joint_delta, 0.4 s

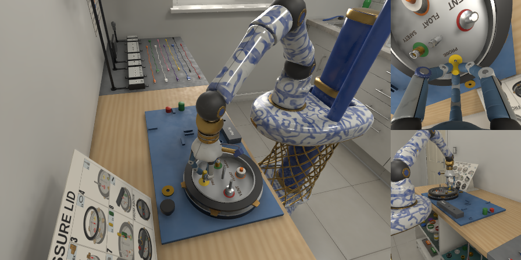R joints -32 43 -2 84 2 52 -1, 521 278 87, 1 1 -100, 86 51 1, 13, tips 0 -15 146, 12 7 146, -12 7 146. Torso joints 526. Base. Camera 675 701 639, -20 -74 -64, -97 25 3

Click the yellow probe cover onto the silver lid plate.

R500506500500500494500488t500509496i488493493m512492493
